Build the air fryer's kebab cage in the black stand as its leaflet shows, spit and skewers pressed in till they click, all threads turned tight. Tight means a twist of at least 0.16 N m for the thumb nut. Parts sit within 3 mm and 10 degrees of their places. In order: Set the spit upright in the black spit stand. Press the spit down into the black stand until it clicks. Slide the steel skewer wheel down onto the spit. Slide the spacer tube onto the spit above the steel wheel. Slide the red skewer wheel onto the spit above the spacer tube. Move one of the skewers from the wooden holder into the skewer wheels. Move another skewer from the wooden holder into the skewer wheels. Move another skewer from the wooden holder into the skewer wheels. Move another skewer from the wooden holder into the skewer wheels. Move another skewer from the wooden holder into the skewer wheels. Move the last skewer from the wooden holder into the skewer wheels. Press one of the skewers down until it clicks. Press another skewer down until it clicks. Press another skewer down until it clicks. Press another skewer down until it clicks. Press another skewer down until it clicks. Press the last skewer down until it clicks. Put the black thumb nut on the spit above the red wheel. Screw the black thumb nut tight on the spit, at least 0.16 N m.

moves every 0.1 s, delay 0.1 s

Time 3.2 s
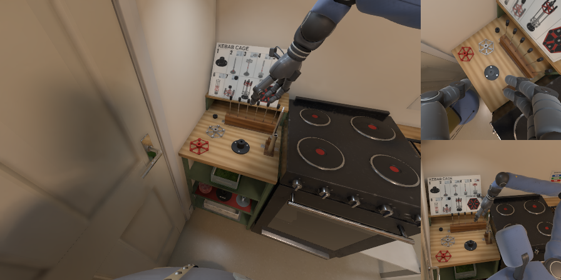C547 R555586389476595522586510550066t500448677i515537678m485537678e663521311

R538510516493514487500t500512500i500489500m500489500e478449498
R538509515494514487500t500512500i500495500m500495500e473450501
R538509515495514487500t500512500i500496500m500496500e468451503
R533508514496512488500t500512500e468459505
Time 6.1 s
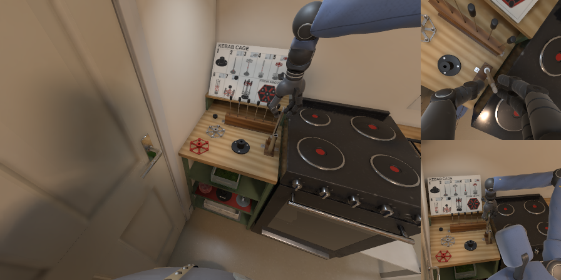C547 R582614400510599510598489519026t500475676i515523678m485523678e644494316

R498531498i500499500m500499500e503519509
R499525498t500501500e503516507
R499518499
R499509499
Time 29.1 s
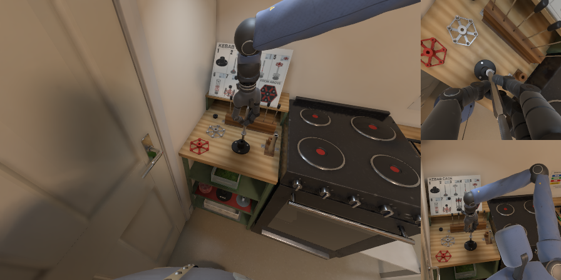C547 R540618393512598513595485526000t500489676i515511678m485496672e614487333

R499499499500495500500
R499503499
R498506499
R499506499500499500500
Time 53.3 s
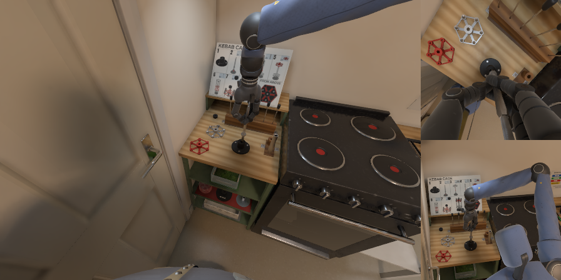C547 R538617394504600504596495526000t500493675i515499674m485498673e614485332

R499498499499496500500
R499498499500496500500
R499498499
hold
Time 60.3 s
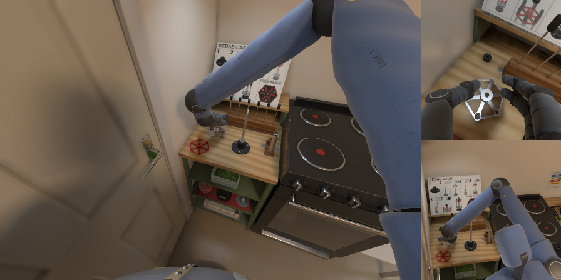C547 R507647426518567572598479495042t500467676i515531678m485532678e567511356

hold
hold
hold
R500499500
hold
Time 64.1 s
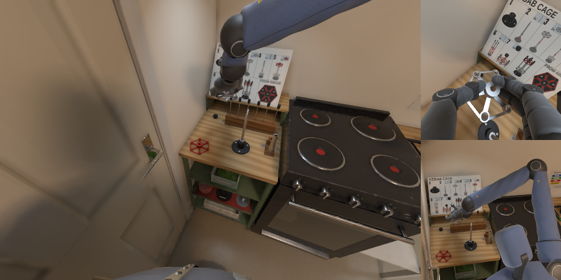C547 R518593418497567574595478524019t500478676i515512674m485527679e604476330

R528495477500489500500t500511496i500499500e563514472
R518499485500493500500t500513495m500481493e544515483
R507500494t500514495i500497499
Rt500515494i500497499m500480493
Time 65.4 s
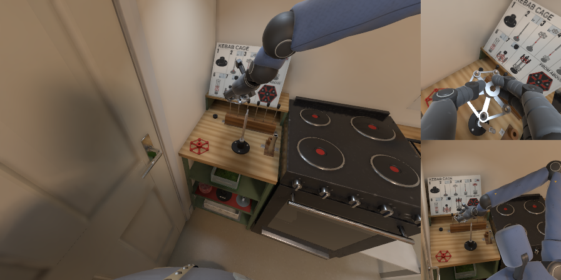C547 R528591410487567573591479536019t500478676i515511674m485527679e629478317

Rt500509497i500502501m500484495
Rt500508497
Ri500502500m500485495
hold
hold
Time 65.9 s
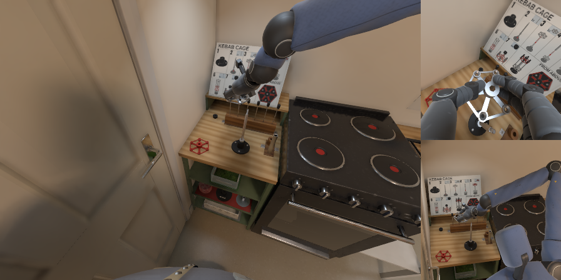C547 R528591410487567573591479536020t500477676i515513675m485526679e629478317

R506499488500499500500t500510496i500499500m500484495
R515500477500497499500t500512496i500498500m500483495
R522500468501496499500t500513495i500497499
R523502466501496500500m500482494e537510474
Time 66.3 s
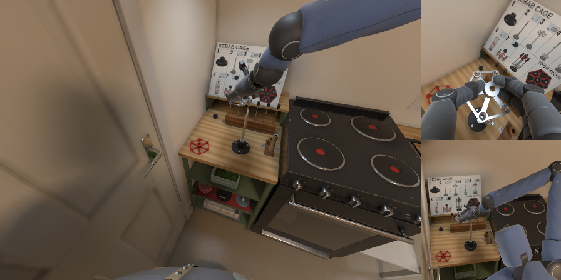C547 R532591405486567573590478538020t500477676i515513675m485526678e634478314

R516506474t500512496e528511482
R508509485500499500500e517512493
R501513494e510515502
R499513498i500501500m500483495e511520506
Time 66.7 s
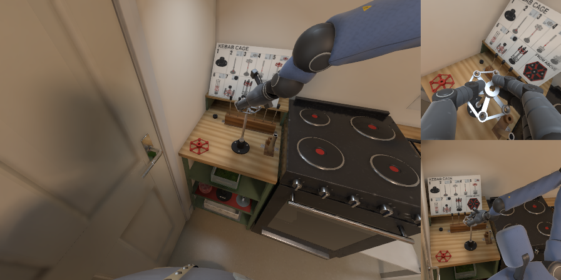C547 R539594395483566573589478541019t500477676i515511674m485526678e644482307

R499508499e510518505
hold
hold
hold
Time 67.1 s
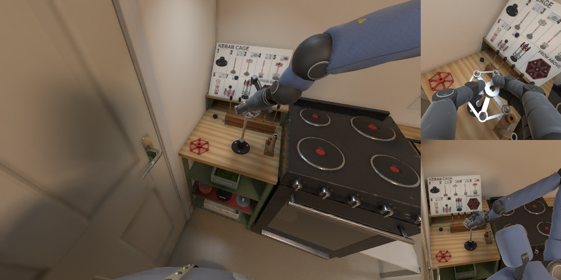C547 R539598395483566573589478541019t500477676i515512674m485526679e646487309

hold
hold
R498499499
R497499499
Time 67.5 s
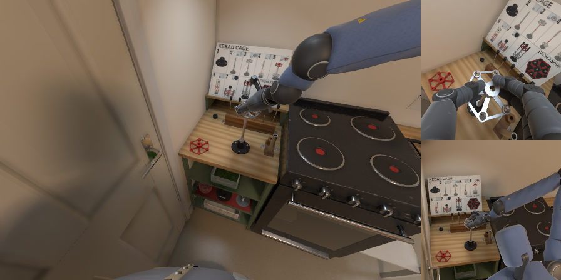C547 R539598395483566573589478541019t500477676i515512674m485526679e646487309

hold
hold
hold
R499505499
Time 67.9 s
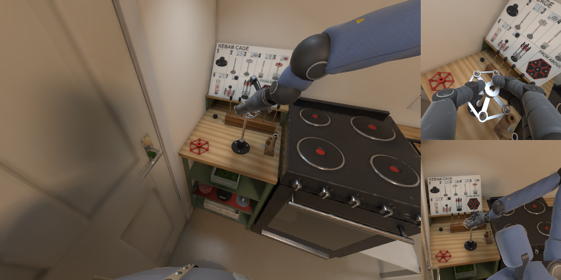C547 R539598395483566573589478541019t500478676i515512674m485526679e646487310

R499513499
R499517499
R498515499
R498509498
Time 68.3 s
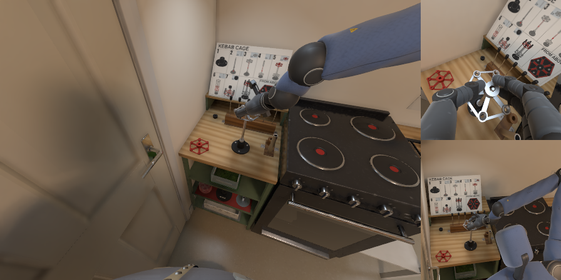C547 R539603395483566573589478541019t500478676i515512674m485526679e646490312

hold
hold
Rt500510497
R498500500m500484495
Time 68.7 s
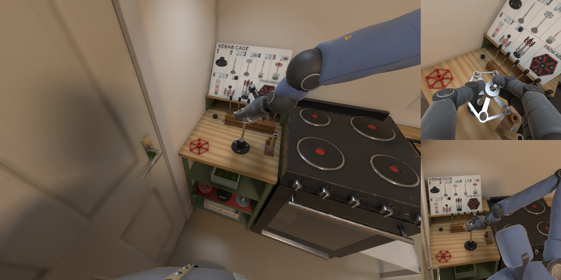C547 R539606395483566573589478541019t500478676i515512674m485526679e646492313

R498510500i500500501
R497522499e507528511
R497532500t500509497e512544515
R498536500t500508497i500501500m500485496
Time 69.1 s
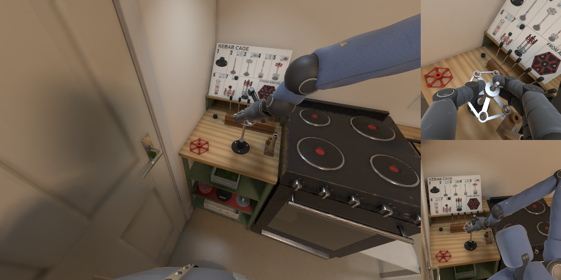C547 R539611395483566573588477541019t500478676i515512675m485527679e646496316

R498537499t500507498
R497538499m500486496
R497538499e506537510
R498538499i500499499m500485496e506536508
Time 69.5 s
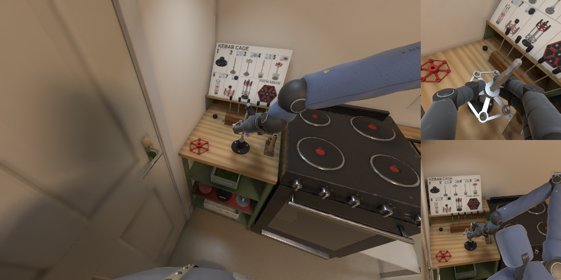C547 R539627395483566573589478541020t500478676i515514676m485527679e648512322

R498531499e507532505
R498523499e508527502
R498517499e506520501
R498513499t500508497i500498500m500483495e505516500
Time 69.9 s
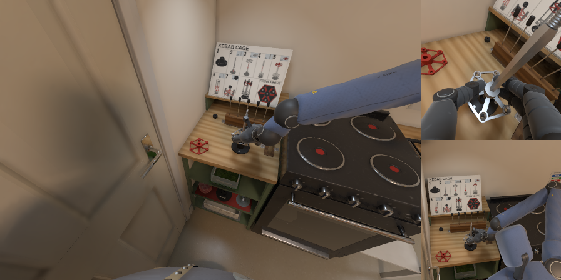C547 R539640395483566573589477541020t500478677i515514675m485527679e649524326

R497507499e504510499
Rm500485496
Rt500508497i500497499
hold
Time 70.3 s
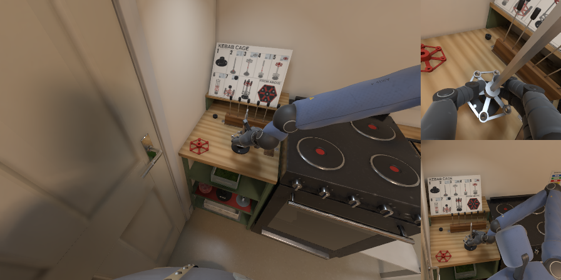C547 R539644395483566573589477540020t500478676i515514676m485527679e649526327

Rt500506498i500498499m500487497
Rt500502499i500499500m500495499
R498500500t500499500i500501500m500501500
Rt500498500i500502500m500502500
R498499499t500497500i500504500m500503500
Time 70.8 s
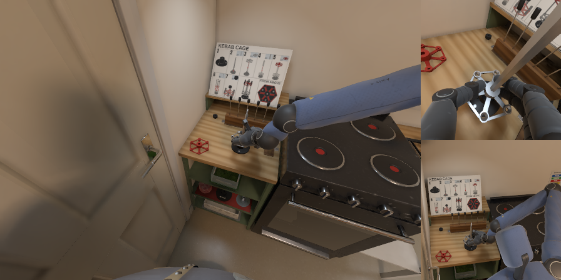C547 R539644395483566573589477541022t500477676i515515676m485529679e649526327

Rt500496500i500505500m500503500
R498497499t500491500i500513501m500507499
R499485498i500512501m500505499
R500471495i500510502m500501500
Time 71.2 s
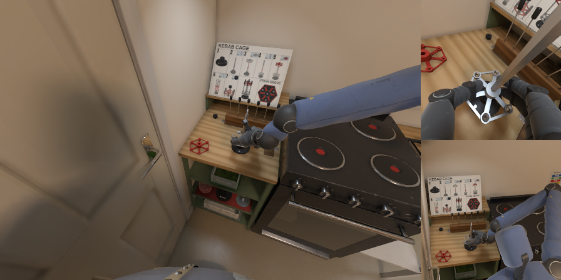C547 R539643395483566573589478541036t500471676i515523676m485534678e650526326

R502460487m500497500e504468485
R503454479498500499500t500503500i500499501
R502448484495501499500m500494499
R501445494492502500500m500495500e494448478
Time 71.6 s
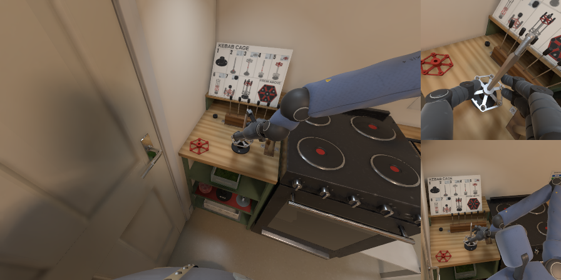C547 R540626389483567572588478541040t500469676i515530678m485533678e650513321

R501444499490503499500t500502499i500497499m500497499e494447476
R504443500489503499500t500510498i500491498m500493499e497453472
R515449500486504499500t500513496i500489497m500490497e505463467
R527457499483505498500t500499501i500501501m500500501
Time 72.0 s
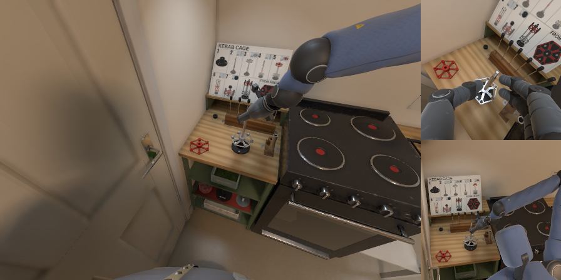C547 R542604388485577562590484541027t500476675i515523677m485526677e648492311

R538471498481505498500t500493502i500506501
R544484498480505498500t500491503i500507502
R545498498481505498500e511500486
R542508497481505497500
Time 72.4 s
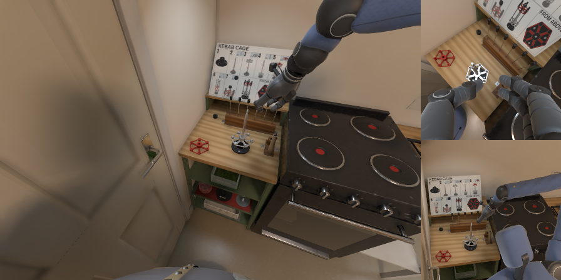C547 R559594387491591541592493538033t500472676i515526678m485527678e654484299

R534521498481505497500i500501500
R527533499481505497500
R517544500483505497500e485515531
R507548500485505496500
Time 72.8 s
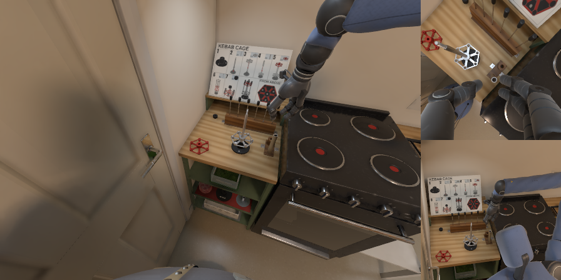C547 R573605386496599515594499533034t500471677i515527678m485527678e653487301

R501542499489504497500
R499532499493502498500
R499517498496501499500
R499505499
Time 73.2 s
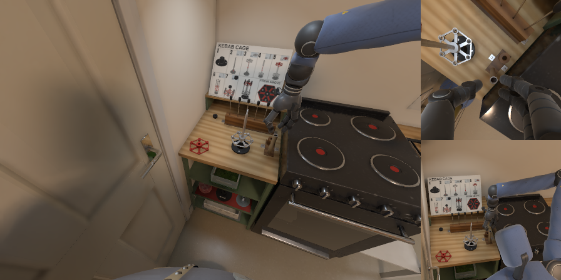C547 R575623385499600500596501528034t500471677i515527678m485527678e647494313

hold
hold
R499507499e505514504
R499516500e509526508
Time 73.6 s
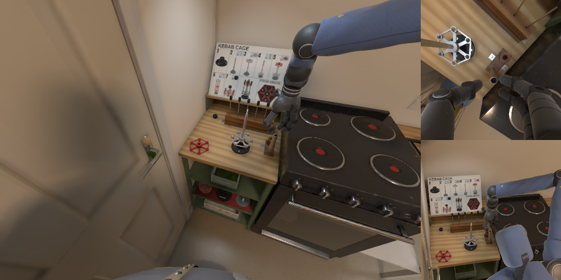C547 R575623386500600499596501528034t500471677i515527678m485527678e646495315

R499520500e507524508
R499518500e503517507
R498516499
R498513499
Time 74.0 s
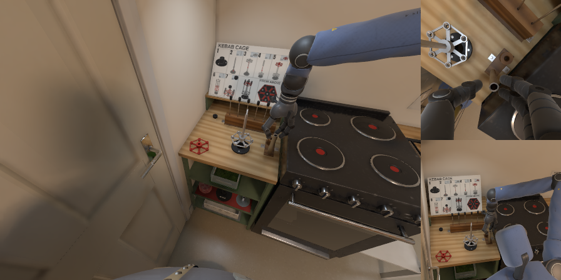C547 R575632386499600499596501528034t500471677i515527678m485527678e648503318

R499508499
hold
hold
Rt500504500i500496500m500495500
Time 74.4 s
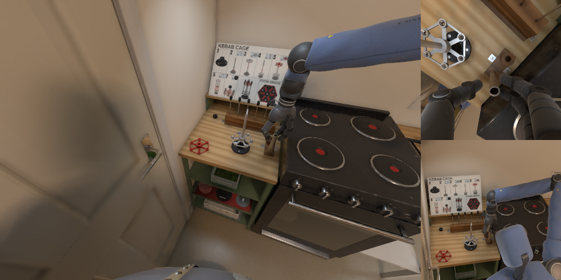C547 R575635386499600499596501528034t500471677i515527678m485527678e648505319

Rt500512500i500488500m500488500
Rt500508498i500494499m500494499
Rt500502500i500498500m500497500
Rt500502500i500499500m500499500
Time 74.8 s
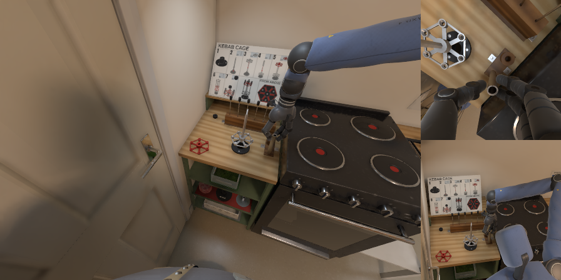C547 R575635386499600499596501528017t500480676i515520678m485520678e648505319

Rt500513496i500490497m500489497
Rt500502500i500497500m500497500
Rt500503499i500497499m500496499
Rt500509496i500493497m500492497
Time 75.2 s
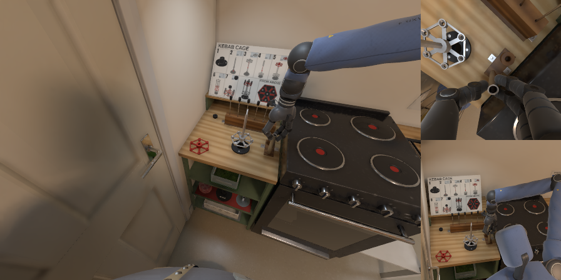C547 R575635386499600499596501528012t500483676i515517677m485517678e648505319

Rt500515493i500489495m500488495
R499497499t500514494i500490496
R499486499i500489497m500489496
R499473499t500513495m500488496
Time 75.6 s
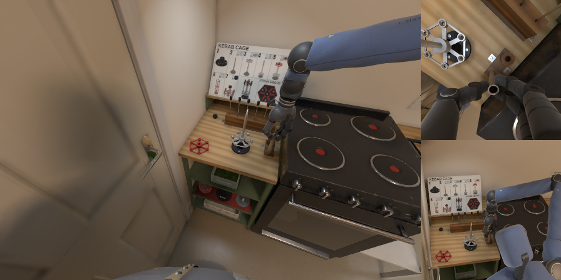C547 R575635386500600499596501528008t500486674i515516676m485515677e648505319

R498462499
R498457499e498479489
R499453500t500511495i500491496m500490496e497476488
R499450500t500510496i500492497m500491496e497476487
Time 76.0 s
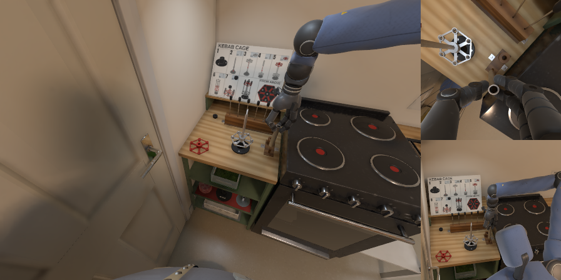C547 R575619386499600500596501528007t500486675i515515677m485515677e648498315

R498449499t500508497i500493498m500492497e496477487
R498448499i500494498m500493497e495477487
R498448500500500499500t500507497i500495498e493477488
R496449501t500506498m500494498e489474489
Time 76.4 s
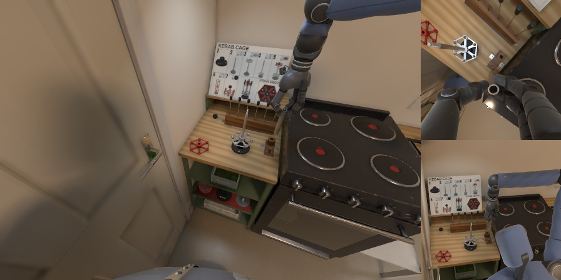C547 R575597386499600500596501528008t500485675i515515677m485515677e647487308

R489450502i500495498e479463489
R482452504e473463493
R471458506t500506498i500496499m500495498e471473502
R464467509t500505498e465476506
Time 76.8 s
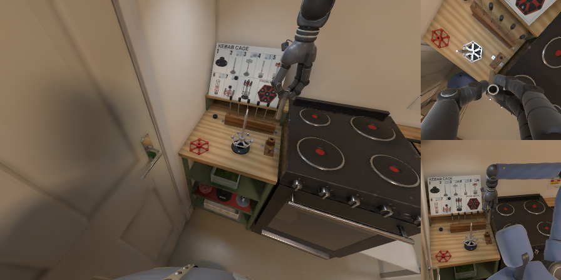C547 R570577387500600500596500528008t500485676i515515677m485515678e639473303

R458478512e458475509
R455485512i500496498m500496498e461483514
R461493509t500504498i500497498e472494516
R472497506501501500500m500496499
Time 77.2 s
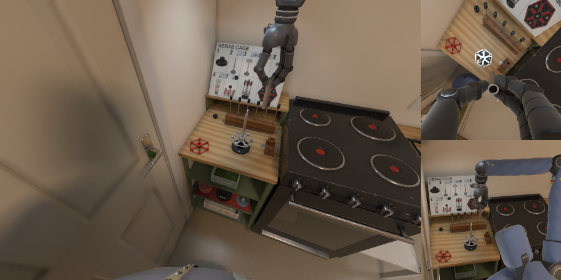C547 R552569392500600500596500528009t500485676i515515677m485515678e623462307

R485499502
Rt500507498i500495499m500494498
Rt500508497i500494498m500493497
Ri500493498m500492497
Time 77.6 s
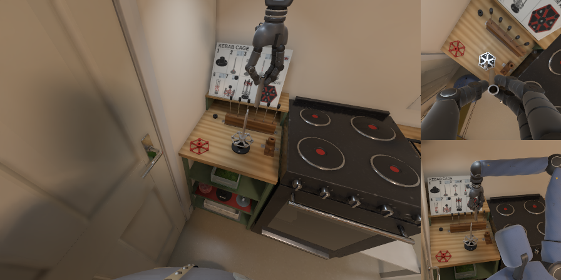C547 R547569393500600500596500527009t500485675i515516677m485516678e617462310

R496498500i500494498m500493497
R487500502t500506498m500494498
R479502503i500495498
R479506503500499501500t500505498
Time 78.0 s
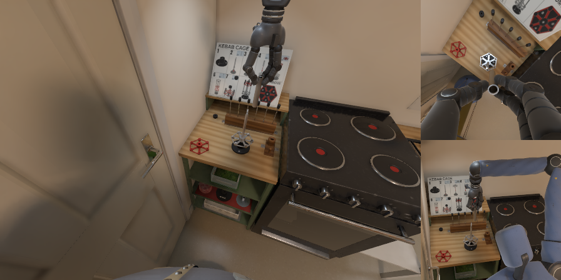C547 R544569394500600500596500527008t500485676i515515677m485515678e616462311

R485509501i500496499
R494511500m500495498
R498511499t500505498
R499507499
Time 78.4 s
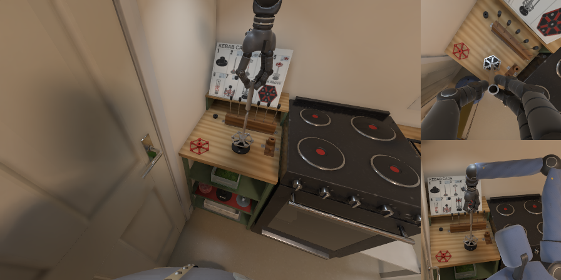C547 R539574395499600500596501528009t500485676i515516677m485515678e614464315

Rt500504499i500496499m500496499
hold
Ri500497499
Rt500504499
